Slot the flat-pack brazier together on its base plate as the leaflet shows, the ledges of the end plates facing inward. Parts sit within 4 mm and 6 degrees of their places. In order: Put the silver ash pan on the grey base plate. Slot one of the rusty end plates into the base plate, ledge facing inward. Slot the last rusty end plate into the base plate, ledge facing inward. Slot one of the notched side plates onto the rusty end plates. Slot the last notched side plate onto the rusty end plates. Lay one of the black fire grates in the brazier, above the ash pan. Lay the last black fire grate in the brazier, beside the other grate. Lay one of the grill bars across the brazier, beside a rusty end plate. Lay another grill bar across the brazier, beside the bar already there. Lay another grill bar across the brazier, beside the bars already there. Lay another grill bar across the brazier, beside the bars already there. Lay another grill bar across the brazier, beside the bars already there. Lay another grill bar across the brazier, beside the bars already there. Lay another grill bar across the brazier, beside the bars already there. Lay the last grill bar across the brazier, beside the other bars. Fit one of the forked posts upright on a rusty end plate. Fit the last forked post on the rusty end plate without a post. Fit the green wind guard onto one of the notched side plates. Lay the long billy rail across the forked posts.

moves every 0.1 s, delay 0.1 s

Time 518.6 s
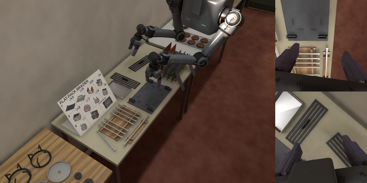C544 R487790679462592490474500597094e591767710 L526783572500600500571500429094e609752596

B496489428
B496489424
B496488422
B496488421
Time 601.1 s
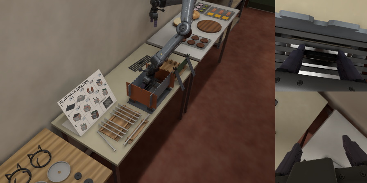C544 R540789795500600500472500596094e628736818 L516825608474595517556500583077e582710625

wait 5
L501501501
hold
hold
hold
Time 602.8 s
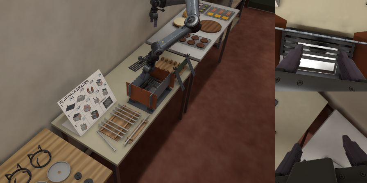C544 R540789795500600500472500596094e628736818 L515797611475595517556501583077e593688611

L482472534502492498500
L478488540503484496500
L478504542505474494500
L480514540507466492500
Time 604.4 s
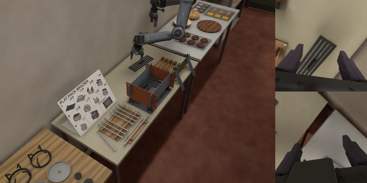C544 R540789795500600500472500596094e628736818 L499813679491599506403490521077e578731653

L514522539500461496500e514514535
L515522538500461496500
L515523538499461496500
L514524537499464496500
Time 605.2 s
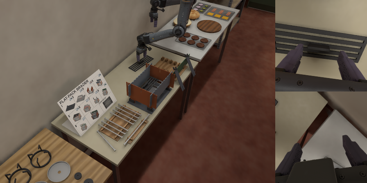C544 R540789795500600500472500596094e628736818 L510833710500600500432500427077e584740678

hold
hold
L500511500
L500523500501501500500
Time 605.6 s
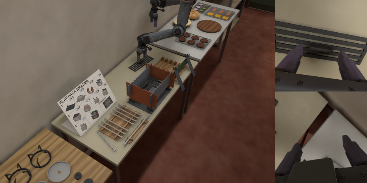C544 R540789795500600500472500596094e628736818 L510834711500600500433500425077e584740679

L499524499
L499520499
L500511500
L501503501
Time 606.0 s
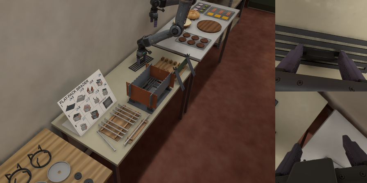C544 R540789795500600500472500596094e628736818 L510844711500600500433500426077e578739680

hold
hold
L500500499500500500460
L500500499500500500460
L500500500500500500460
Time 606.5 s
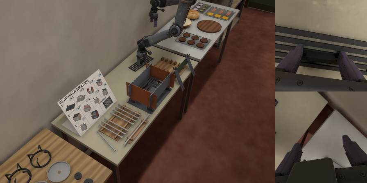C544 R540789795500600500472500596094e628736818 L510844711500600501433500426077e578739680

hold
L500500500500500500460
L500500500500500500490
L500500500500500500490
L500500500500500500490
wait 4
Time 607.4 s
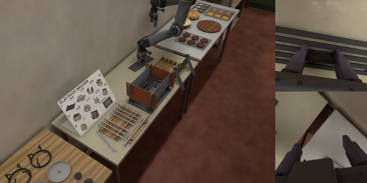C544 R540789795500600500472500596094e628736818 L510845711500600500433500426060e578739680

L499487501500498500500
L499472501500495500500
L498459499500488500500
L498450497500480500500
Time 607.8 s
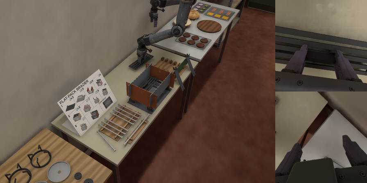C544 R540789795500600500472500596094e628736818 L511837711500600500438500422059e582739679

L498447496500474500500
L498449493500471500500
L498451489500470500500
L497452486500470500500
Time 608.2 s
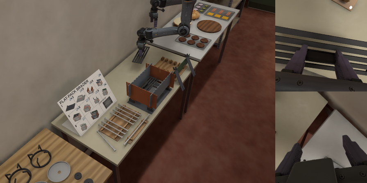C544 R540789795500600500472500596094e628736818 L510814708500600500474500403059e594741685

L496454482500470500500
L495456477500470500500
L494462470500470500500
L493468464500470500500
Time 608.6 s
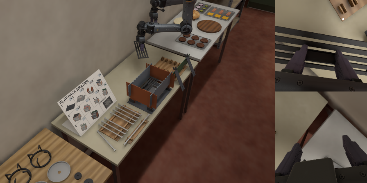C544 R540789795500600500472500596094e628736818 L509795699500600501520500402059e599740691

L492476458500470500500
L492485454499470500500
L493493452499470500500
L494497451499470501500
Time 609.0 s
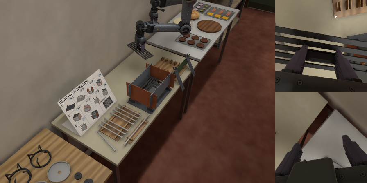C544 R540789795500600500472500596094e628736818 L506787680501600500563500422059e596741691

L497499452500470501500
L500499452500471500500
L504499451499471500500
L507498451499470500500
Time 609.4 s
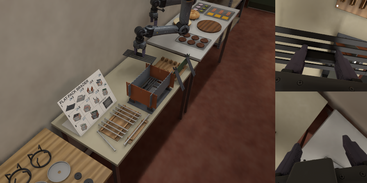C544 R540789795500600500472500596094e628736818 L505788658500600501591500459059e591741688

L510499452500470500500
L513499454500471500500
L517498454499471500500
L520499455499470500500
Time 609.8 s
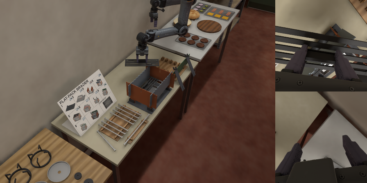C544 R540789795500600500472500596094e628736818 L511788637500600501600500505059e588740684

L522499457499470500500
L524499458500471499500
L526499458500471499500
L526499459499471500500
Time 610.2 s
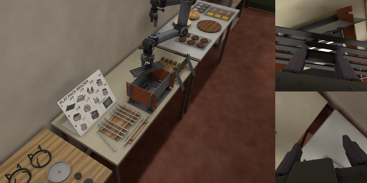C544 R540789795500600500472500596094e628736818 L521789618500600501586499550059e586740678

L526500459499472500500
L526502460500475500500
L521504466499484500500
L515505476499492500500
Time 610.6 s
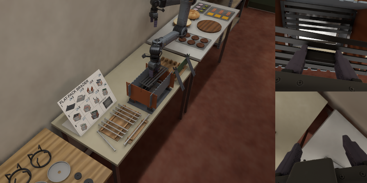C544 R540789795500600500472500596094e628736818 L533790600500600501559500581059e584739672

L508503488500497500500
L502499496
hold
hold
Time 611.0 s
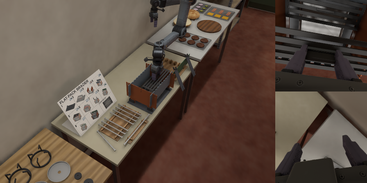C544 R540789795500600500472500596094e628736818 L536792595500600500555500583059e582738670

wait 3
L499497499
hold
hold
L500498499
hold
L499499499499500499500
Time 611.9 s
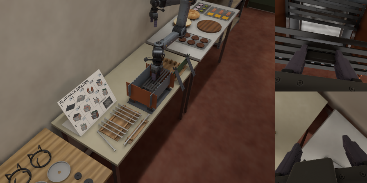C544 R540789795500600500472500596094e628736818 L536792595500600500556500583059e582738670

L497503500
L497506501
L497507501
L498508500
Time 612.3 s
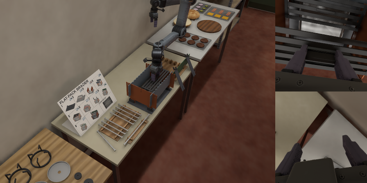C544 R540789795500600500472500596094e628736818 L535794596500600500555500583059e582738670

L499509500
L500513500
L500519500499500500500
L500523499
